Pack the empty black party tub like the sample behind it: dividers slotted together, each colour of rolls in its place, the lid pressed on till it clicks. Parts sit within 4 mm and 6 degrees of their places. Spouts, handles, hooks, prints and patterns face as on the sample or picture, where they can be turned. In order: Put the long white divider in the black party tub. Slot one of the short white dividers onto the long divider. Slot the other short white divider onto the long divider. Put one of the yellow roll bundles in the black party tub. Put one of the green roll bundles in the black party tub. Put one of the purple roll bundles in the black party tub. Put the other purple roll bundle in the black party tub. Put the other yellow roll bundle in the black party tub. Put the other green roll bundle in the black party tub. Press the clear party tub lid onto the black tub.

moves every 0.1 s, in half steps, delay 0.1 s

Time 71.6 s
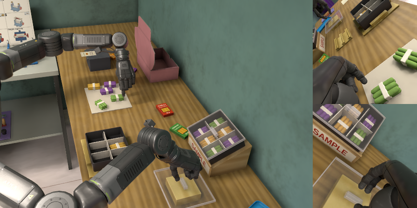C536 R530696423503600501595496532026t515526625i524567626m507567625r490540566l478539560e452659357 L470704555501600497473503596025t515481624i515426626m506457574r490460566l479461560e391658576

L497528499
L497524499t500497500i500504499
L497514499t500495500i500506499
Li500505500
L499500498t500496500i500504500
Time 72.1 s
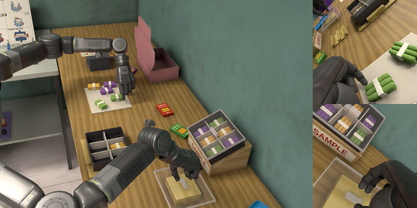C536 R530696423503600501595496532026t515526625i524567626m507567625r490540566l478539560e452659357 L470709555501600497473503596018t515477624i515430625m506457574r490460566l479461560e390661576

Lt500496500i500504500
Lt500501500i500501500
Lt500497499i500504499m500500498r500499499l500500499
L498494501m500500497r500500498l500500498
L498474501t500495499m500500497r500500497l501500497
L498450496m500500497r500500497e500474500
L496430480501500497500m500500497l500499498
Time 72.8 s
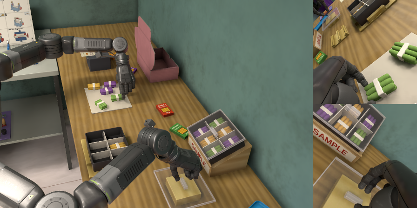C536 R530696423503600501595496532026t515526625i524567626m507567625r490540566l478539560e452659357 L471706555501600497473503596016t515475624i515433625m506457571r490460563l479461557e391659576

L495422459504500494500r500499498
L492442427504498489500
L491470401504498485500
L488488389503498483500e485492506
L489490387503498483500e496488502
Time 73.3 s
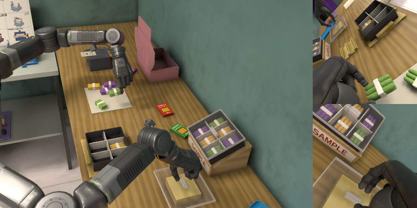C536 R529696423503600501595496532026t515526625i524567626m507567625r490540566l478539560e452659357 L469693538510600501472502596015t515475624i515433625m507457569r491459561l479460556e386654578

L489490387505498482500e507488497
L489492387505498482500e519488489
L492488388503500483500e526482484
L490490389503500483500e536482477
L489492387505498482500
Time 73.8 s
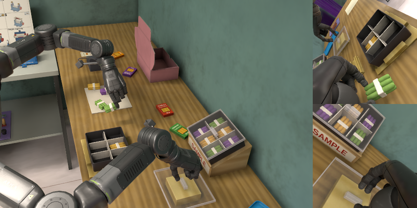C536 R530695423503600501595496532026t515526625i524567626m507567625r490540566l478539560e452659357 L468691508525597506471502596015t515474624i515433625m507457569r491459561l479460556e391649575

L491490390505498482500
L490488389503498483500
L487490388503498483500
L488492389505498482500e563472439
L491492390505498482500e565474430
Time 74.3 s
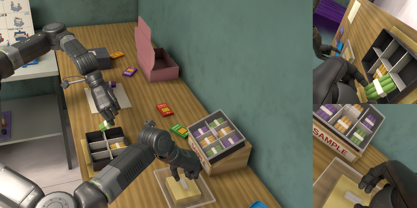C536 R530696423503600501595496532026t515526625i524567626m507567625r490540566l478539560e452659357 L466688478540591511470502595015t515474624i515433625m507457569r491459561l479460556e406643563

L490490393503498483500e564480421
L490492399504498485500
L492504427504498489500
L494514457501500493500
L497514484
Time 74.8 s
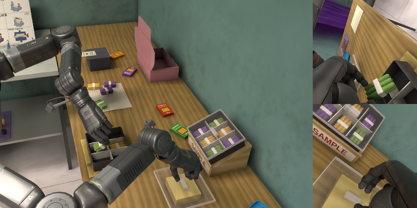C536 R530696423503600501595496532026t515526625i524567626m507567625r490540566l478539560e452659357 L464688453550585515469501595014t515474624i515433625m507457569r491459561l479460556e419641545

hold
hold
hold
hold
hold
